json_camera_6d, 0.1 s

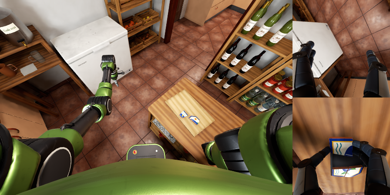R 597 410 847, -1 47 88, 78 -55 31, 53, tips 0 -35 145, 12 34 146, -12 35 147. L -254 -181 972, -2 -1 100, 4 100 1, 126, tips 0 75 145, 12 -74 147, -12 -74 147. Base. Camera 997, 0 -47 -88
{"right": {"position": [0.597, 0.410, 0.847], "rotation": [-0.627, -0.689, 0.363, 0.779, -0.547, 0.306], "gripper": 0.053, "thumb": [0.000, -0.035, 0.145], "index": [0.012, 0.034, 0.146], "middle": [-0.012, 0.035, 0.147]}, "left": {"position": [-0.254, -0.181, 0.972], "rotation": [0.999, -0.042, 0.022, 0.042, 0.999, 0.010], "gripper": 0.126, "thumb": [0.000, 0.075, 0.145], "index": [0.012, -0.074, 0.147], "middle": [-0.012, -0.074, 0.147]}, "base": [0.000, 0.000, 0.000]}

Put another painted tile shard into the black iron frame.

{"right": {"position": [0.621, 0.444, 0.838], "rotation": [-0.571, -0.726, 0.385, 0.819, -0.469, 0.330], "gripper": 0.038, "thumb": [0.000, -0.024, 0.143], "index": [0.012, 0.025, 0.145], "middle": [-0.012, 0.025, 0.145]}, "left": {"position": [-0.254, -0.181, 0.972], "rotation": [0.999, -0.043, 0.022, 0.043, 0.999, 0.008], "gripper": 0.126, "thumb": [0.000, 0.075, 0.145], "index": [0.012, -0.074, 0.147], "middle": [-0.012, -0.074, 0.147]}, "base": [0.000, 0.000, 0.000]}
